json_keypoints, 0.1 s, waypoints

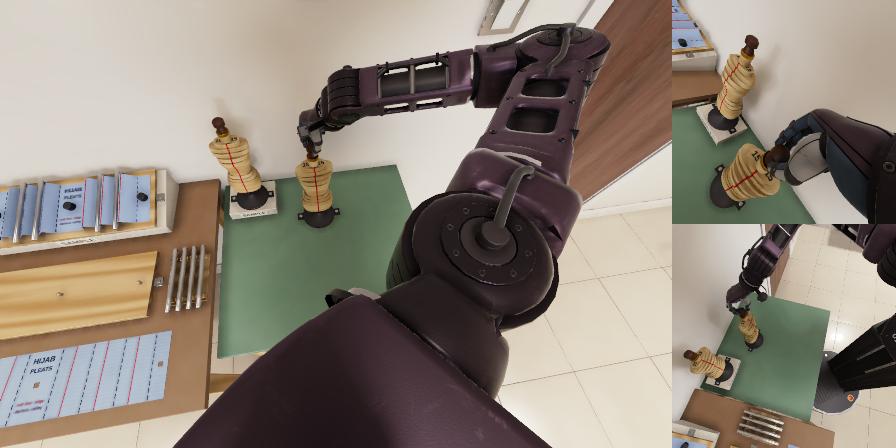R 429 -357 292, 2 9 -100, 95 -32 -1, 20, tips 14 23 104, 20 55 105, 5 56 105, -9 35 47, -18 35 43. Base. Head -49 61. Camera 93 -52 739, 32 -37 -87, -76 -65 0
{"arm": {"points": [425.9, -367.9, 411.4, 409.5, -350.5, 292.1, 447.8, -363.2, 291.8], "thumb": [13.5, 22.7, 104.2], "index": [19.7, 55.5, 105.3], "middle": [5.3, 55.9, 105.0], "ring": [-8.6, 35.2, 47.2], "little": [-18.2, 35.3, 43.0]}, "base": [0.0, 0.0, 0.000], "head": [-0.858, 1.058]}

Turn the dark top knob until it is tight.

{"arm": {"points": [416.2, -371.0, 410.8, 420.3, -349.1, 292.2, 438.4, -367.6, 292.2], "thumb": [14.6, 36.2, 100.7], "index": [19.0, 49.0, 103.4], "middle": [5.2, 50.4, 103.1], "ring": [-8.9, 35.4, 46.9], "little": [-17.8, 34.9, 43.0]}, "base": [0.1, 0.2, 0.000], "head": [-0.840, 1.057]}
